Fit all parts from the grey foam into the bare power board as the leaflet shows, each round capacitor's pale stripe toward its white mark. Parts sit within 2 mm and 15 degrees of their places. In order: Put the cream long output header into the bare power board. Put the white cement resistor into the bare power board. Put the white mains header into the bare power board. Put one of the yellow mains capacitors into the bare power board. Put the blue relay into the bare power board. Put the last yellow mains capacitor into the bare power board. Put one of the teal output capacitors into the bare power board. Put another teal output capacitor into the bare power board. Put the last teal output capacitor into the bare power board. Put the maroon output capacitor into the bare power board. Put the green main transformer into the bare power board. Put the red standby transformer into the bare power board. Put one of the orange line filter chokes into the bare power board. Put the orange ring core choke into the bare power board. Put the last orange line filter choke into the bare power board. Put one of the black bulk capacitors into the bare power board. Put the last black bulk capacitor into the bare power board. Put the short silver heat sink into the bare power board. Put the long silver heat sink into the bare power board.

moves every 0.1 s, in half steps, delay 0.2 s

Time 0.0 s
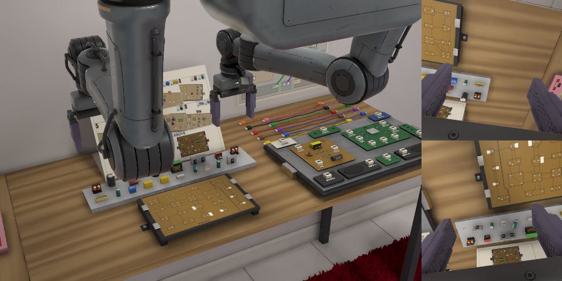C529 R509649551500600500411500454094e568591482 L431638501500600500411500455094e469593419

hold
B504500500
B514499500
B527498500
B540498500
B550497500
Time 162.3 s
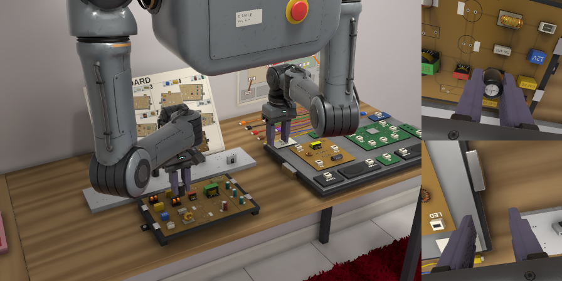C529 R545688589500600500411500454042e564622503 L475692528500600500412500452023e453622447

L555506470
L532510482500502500500
L515508492
hold
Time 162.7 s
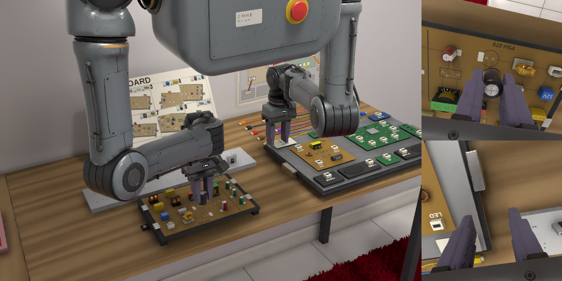C529 R544688589500600500411500454042e564622503 L489693520500600500411500454023e452622446

hold
hold
L500516500
L500530498
L502530496
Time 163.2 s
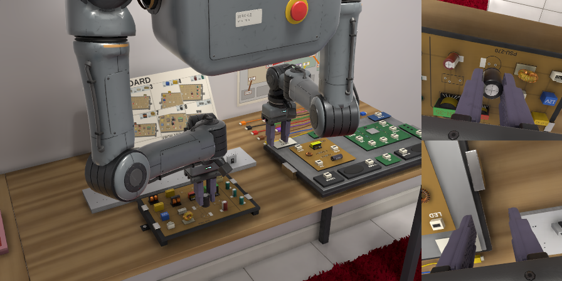C529 R544688589500600500411500454042e564622503 L490694520500600500411500454023e454622445

L500524500
L498516500
L500508500
L500504500
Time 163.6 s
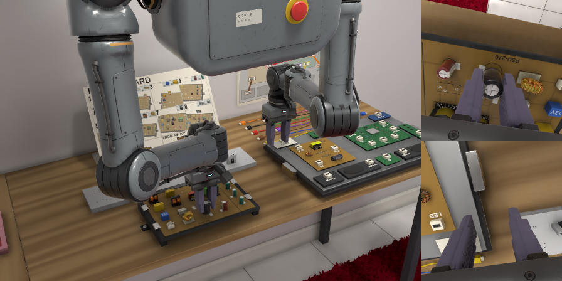C529 R544688589500600500411500454042e564622503 L490699519500600500411500454023e458621443

L500504500
hold
L502500498
L500500498
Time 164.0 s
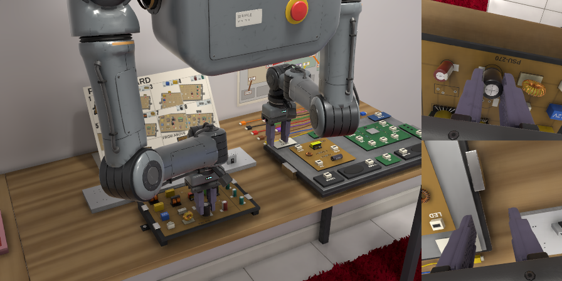C529 R544688589500600500411500454042e564622503 L490701519500600500411500454023e460621443

L498500500
hold
L502500502
L502502500
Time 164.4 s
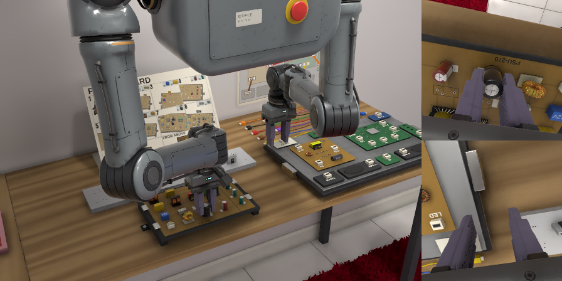C529 R544688589500600500411500454042e564622503 L490701519500600500411500454023e460621443

L500504500
L500504500
L500504500
L500504500
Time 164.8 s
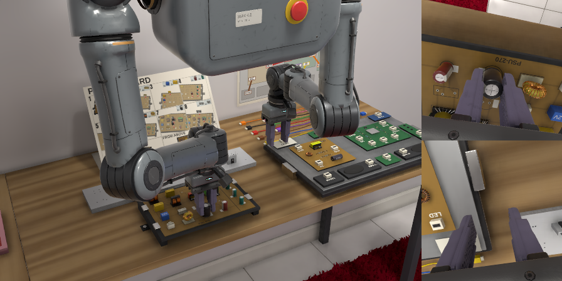C529 R544688589500600500411500454042e564622503 L490701519500600500411500454023e460621443

hold
hold
L500502500500500500518
hold
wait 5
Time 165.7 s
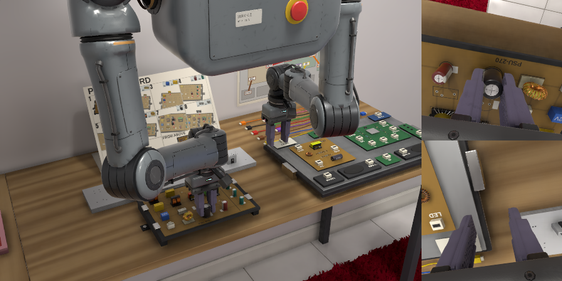C529 R544688589500600500411500454042e564622503 L490702519500600500411500454023e461621443

hold
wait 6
L500498500
L500496500
L500488500
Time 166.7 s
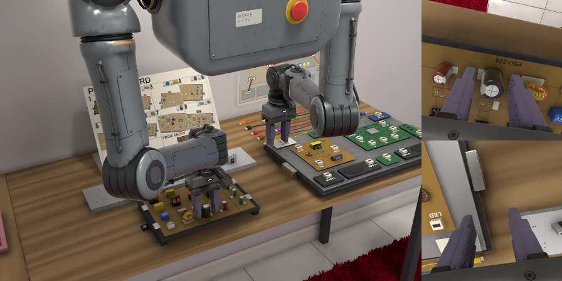C529 R544688589500600500411500454042e564622503 L490702519500600500411500454041e461621443

L500476500
L500478500
L500490500e470502503
L500498500e462502502
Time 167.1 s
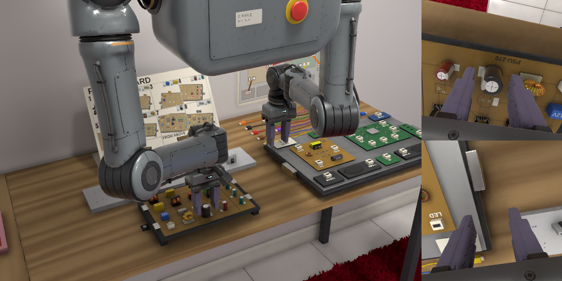C529 R544688589500600500411500454042e564622503 L490699519500600500411500454041e458621443

Le468502500
Le474500499
Le476498499
L498498502500500500496e478498500
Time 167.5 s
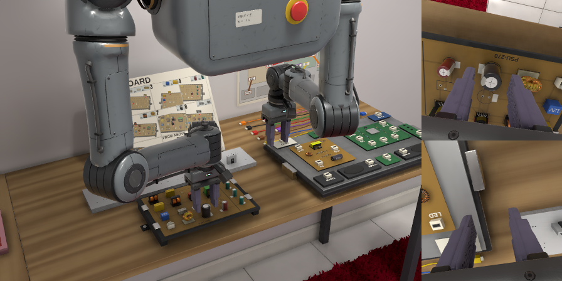C529 R544688589500600500411500454042e564622503 L490698519500600500411500454041e450622444

L490480515e480500504
L477460531
L462468553
L449488570
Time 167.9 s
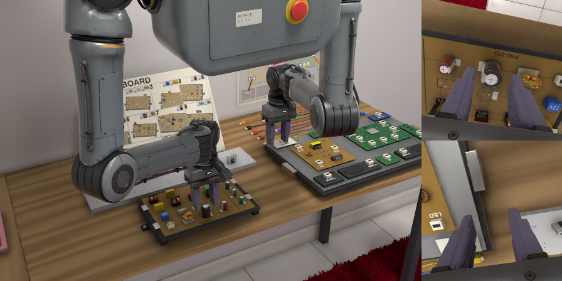C529 R544688589500600500411500454042e564622503 L488695522499600500411499454041e445621445

L442498579
L441500581
L440500579
L441500581
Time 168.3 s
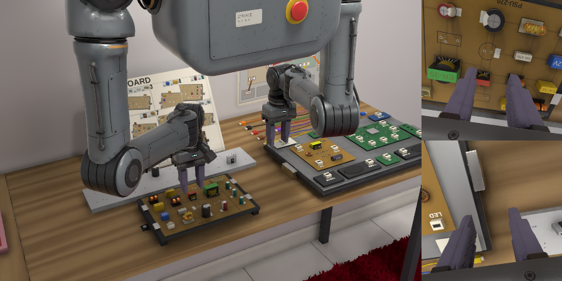C529 R545688589500600500411500454042e564622503 L478692535500600500411500454037e450622451

L441500581
L442500579
L442498579
L442500579
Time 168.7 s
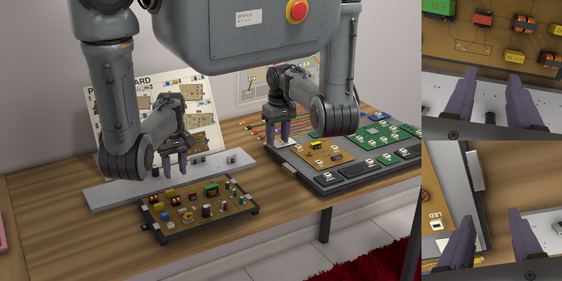C529 R544688589500600500411500454042e564622503 L465692553500600500411500454037e454623465

L446506574
L453512564
L468522540
L488530517
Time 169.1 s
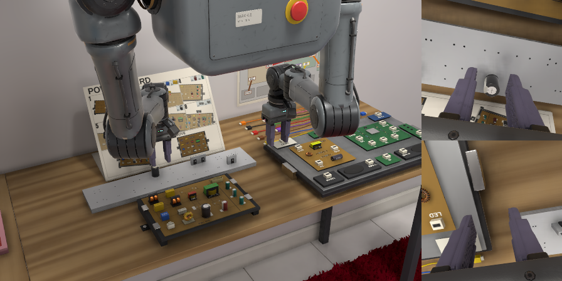C529 R544688589500600500411500454042e564622503 L452693572500600500411500454037e453619485

L498524502
hold
hold
hold
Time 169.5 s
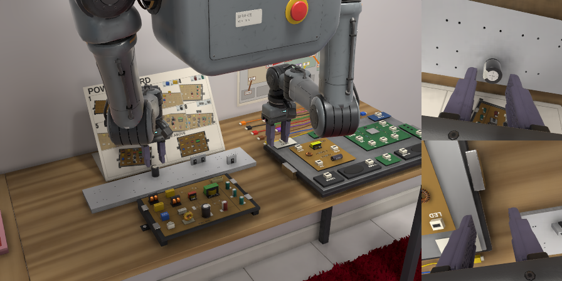C529 R545688589500600500411500454042e564622503 L449698576500600500411500454037e452618489

hold
hold
L500520498
L500538496500500498500
L500534498
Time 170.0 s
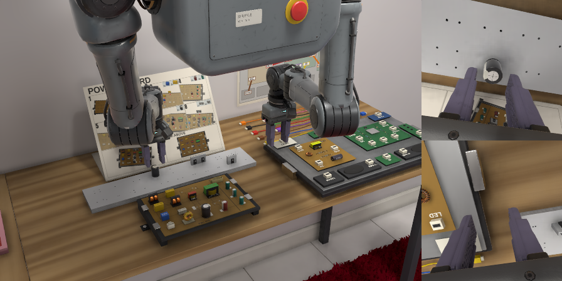C529 R544688589500600500411500454042e564622503 L449698576499600500411500454037e452618489

L500522500
L500512500
hold
hold
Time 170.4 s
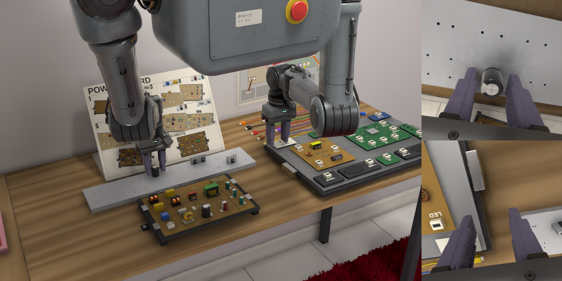C529 R544688589500600500411500454042e564622503 L449705575500600500411500454037e453617491

L498500500500500500463
hold
hold
hold
hold
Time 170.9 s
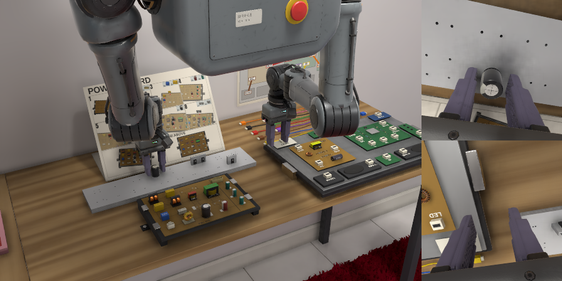C529 R544688589500600500411500454042e564622503 L449705575500600500411500454037e453617491

hold
hold
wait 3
L500486500
L504470498500504500500
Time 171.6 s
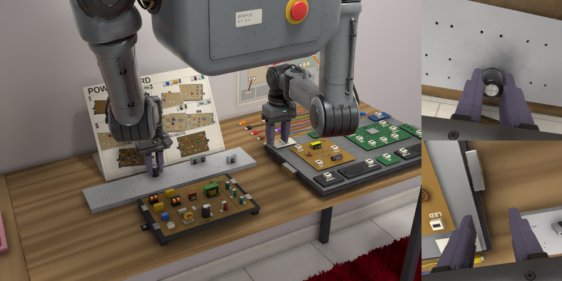C529 R544688589500600500411500454042e564622503 L449705575500600500411500454023e453617491

L516456482500522500500
L530450462500544500500
L539464449500570500500
L542482445500592500500
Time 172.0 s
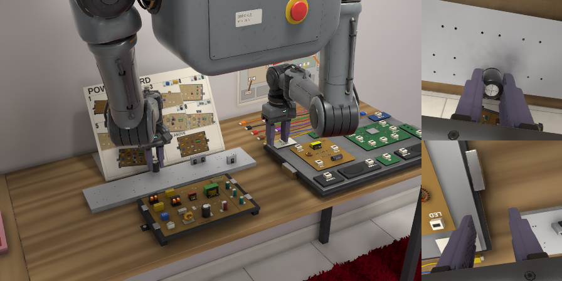C529 R544688590500600500411500454042e564622503 L451698573500600500406500465023e452620483

L541494449500602500500
L539498453500604500500
L535498456498604500500
L533500456498604500500
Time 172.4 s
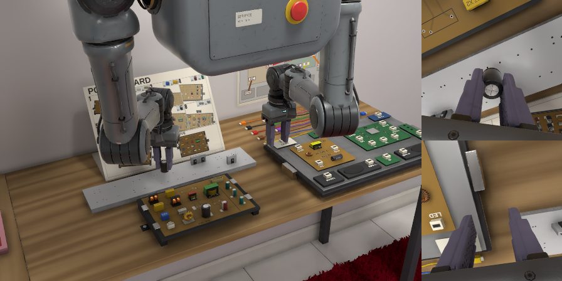C529 R544688589500600500411500454042e564622503 L460694561500600501406500534023e450622472

L532500458500602500500
L534500460500602500500
L534500460498602500500
L534498460498602500500
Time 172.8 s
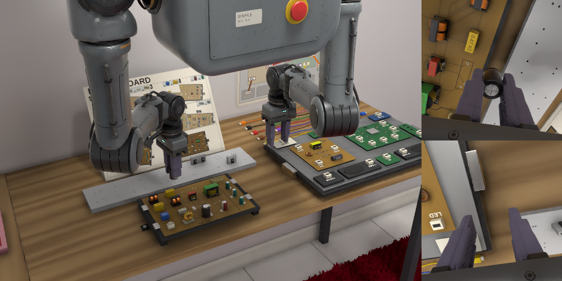C529 R544688589500600500411500454042e564622503 L466694553499600501450499586023e447622468

L536498458498602498500
L537500454500602498500
L541500449500602500500
L540500447498598500500
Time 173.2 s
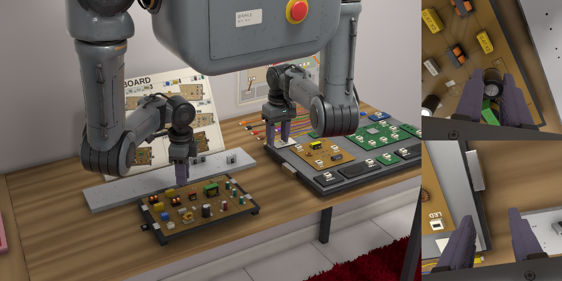C529 R544688589500600500411500454042e564622503 L475693542500600500536500593023e442622466

L537500456498576500500
L530500466500550500500
L516498480500526500500
hold
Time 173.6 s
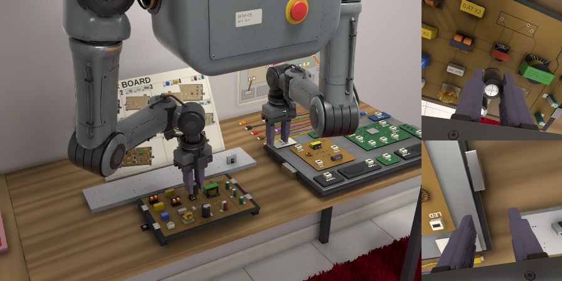C529 R544688589500600500411500454042e564622503 L482693532499600500583500556023e438621467

hold
hold
L502518500
L500532498498500498500
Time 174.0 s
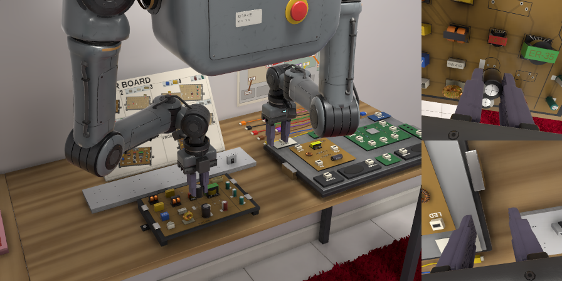C529 R544688589500600500411500454042e564622503 L484693530499600500589500546023e437621467

L498530500
L500524500
L500516500
L500508500
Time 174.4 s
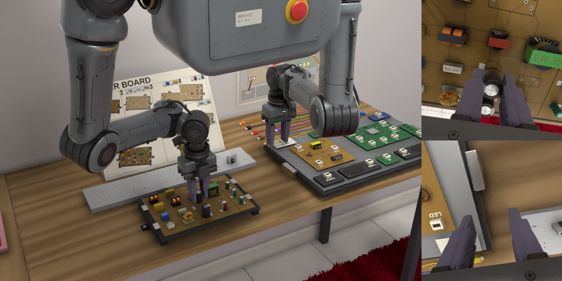C529 R544688589500600500411500454042e564622503 L484699530500600499589500546023e432620471

L500504500
hold
L498502502
hold
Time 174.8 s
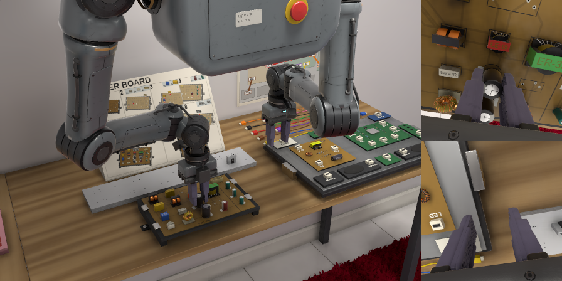C529 R544688589500600500411500454042e564622503 L485701529500600499589500546023e432620471

L500502500
hold
L500504498
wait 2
L500506498
L500508498
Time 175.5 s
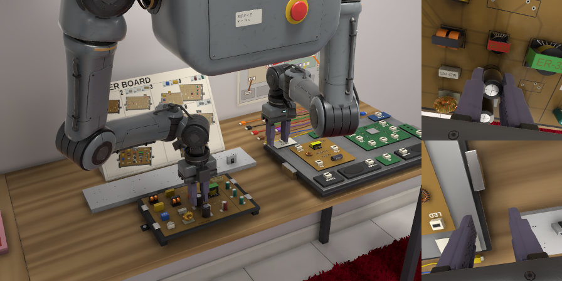C529 R544688589500600500411500454042e564622503 L484701530500600500589500546023e432620471

L500512498
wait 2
L498504498
L498498498
hold
L500500500
L500502502
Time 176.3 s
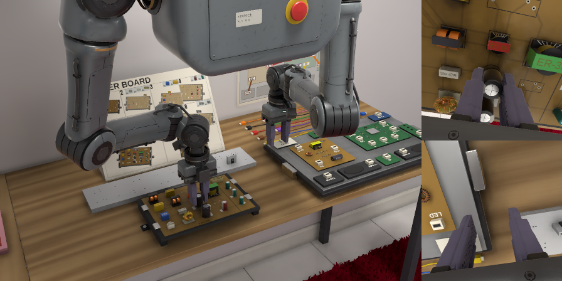C529 R544688589500600500411500454042e564622503 L484701529500600499589500546023e431620471

hold
hold
L502502500
L502502498
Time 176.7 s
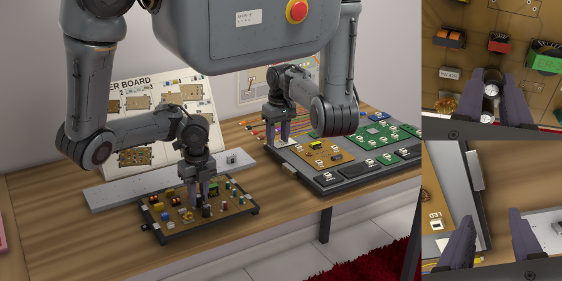C529 R544688589500600500411500454042e564622503 L484701530500600499589500546023e431620472

hold
L500500498
hold
L500502500
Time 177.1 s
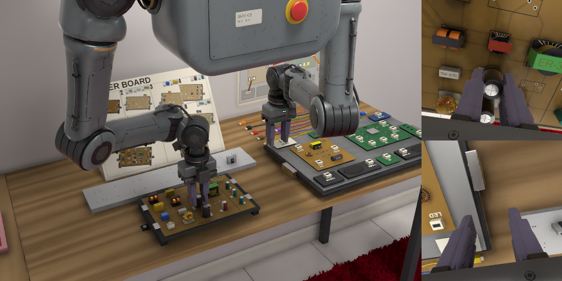C529 R544688589500600500411500454042e564622503 L484701529500600500589500546023e431620471

L500504502
L500504502
L500504500
hold
L500502500
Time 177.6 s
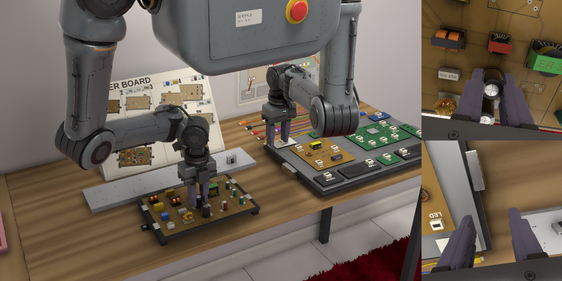C529 R544688589500600500411500454042e564622503 L484702530500600499589500546023e431620472

hold
hold
L500502500500500500518
hold
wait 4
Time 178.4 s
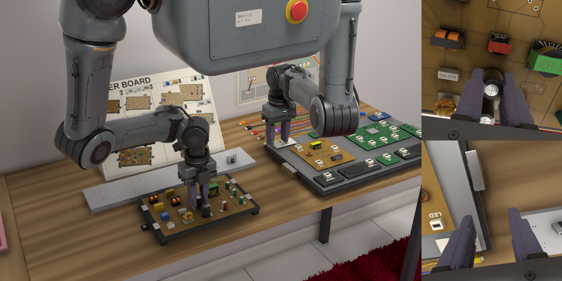C529 R544688589500600500411500454042e564622503 L484702530500600499589500546030e431620472

hold
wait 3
L500498500
L500496500
R488504501500500500503 L500488500
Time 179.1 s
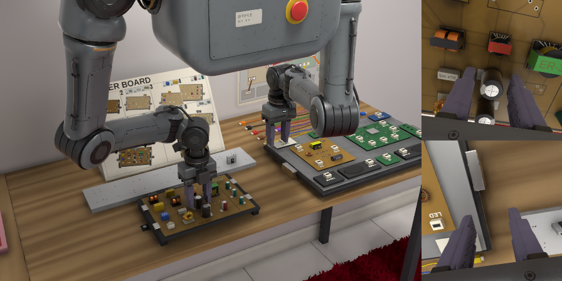C529 R544688589500600500411500454042e564622503 L484702530500600499589500546041e431619472

R468510502 L500478500
R450514504 L498462498500496500500
R440518505 L490444497500490500500
R432518505 L479438496500480500500e590518440
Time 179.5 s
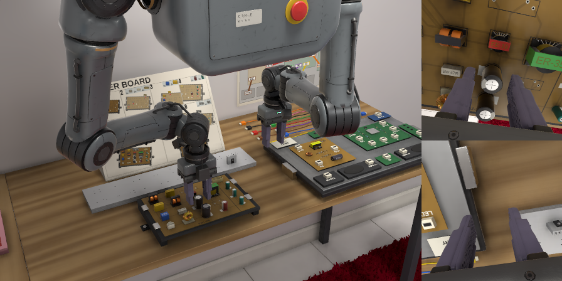C529 R538690590500600500411500454042e566622505 L484697530500600500588500547041e433620469

R424520504 L447460492500452500500e585512414
R420522505 L413484481498424500500e548500406
R418524505 L399496481498408502500e519492421
R428520506 L406498484498400502500
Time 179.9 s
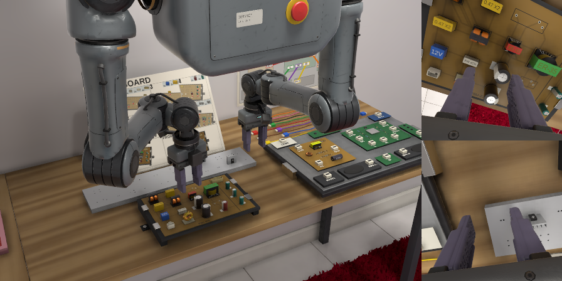C529 R522695591500600500411500454045e565623514 L473688528501600500567499574041e448623452

R450514505 L414500487500398502500
R466510502 L420500487500400502500
R482504500 L422500486500400502500
R494500501 L426500486500398502500
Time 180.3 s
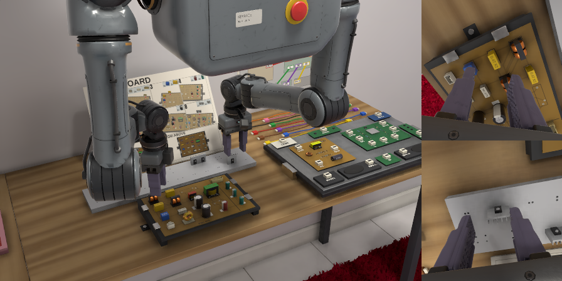C529 R510698592500600500411500454045e561623521 L453687525501600499497501600041e452621442

L426500488500400502500
R500500500 L424500488500400500500
L422500486500400500500
L422500486500400502500
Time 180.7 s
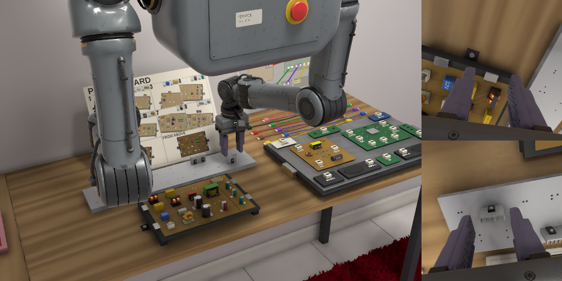C529 R509698592500600500411500454045e560623521 L437687522501600500427501569041e459620439

L416500487500402502500
L412500486500402502500
L410498486500408502500
L410500486500420502500
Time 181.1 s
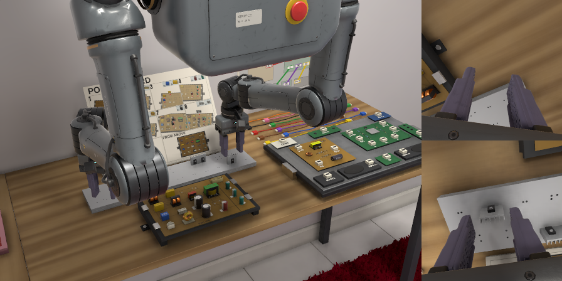C529 R509699592500600500411500454045e561623521 L421688519501600500400501509041e463620441

L428502488500444500500
L455504493498468500500
L479504496498486502500
hold
